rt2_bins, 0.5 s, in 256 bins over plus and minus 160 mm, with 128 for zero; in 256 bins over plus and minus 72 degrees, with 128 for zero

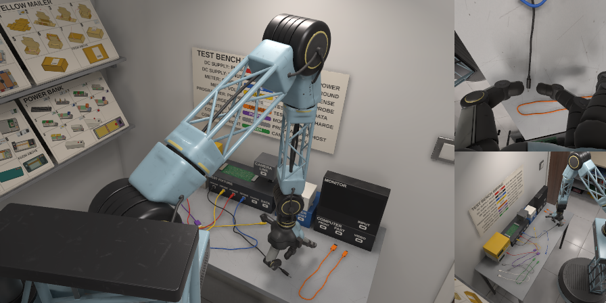R 445 -314 47, 4 -4 -100, 75 -66 5, 22, tips 0 -23 157, 30 125 157, 0 21 160, -30 125 157. Base. Camera -403 -237 975, 85 12 -52, 15 -99 2

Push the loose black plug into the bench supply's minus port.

0 129 129 97 128 128 128 219 128 128 128 128 128 128 128 128 128 128 128 128 128 128 128
